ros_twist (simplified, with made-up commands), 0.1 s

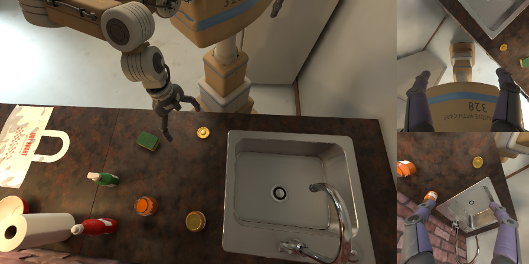R 306 -454 343, 20 7 -98, -16 99 4, 109, tips 0 -64 147, 0 62 149. L 284 -18 490, 0 0 -100, 0 -100 0, 126, tips 0 75 146, 0 -74 147. Camera 564 -534 879, -35 16 -92, 63 77 -10

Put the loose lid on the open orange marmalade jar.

right_twist: {linear: {x: 0.028, y: -0.077, z: -0.154}, angular: {x: 0.02, y: -0.53, z: 0.18}}
right_gripper: {position: 0.107}
right_thumb: {thumb_x: 0.000, thumb_y: -0.087, thumb_z: -0.024}
right_index: {index_x: 0.000, index_y: 0.138, index_z: -0.020}
left_twist: {linear: {x: 0.000, y: 0.000, z: 0.000}, angular: {x: 0.00, y: 0.00, z: 0.00}}
left_gripper: {position: 0.126}
left_thumb: {thumb_x: 0.000, thumb_y: 0.000, thumb_z: 0.000}
left_index: {index_x: 0.000, index_y: 0.000, index_z: 0.000}
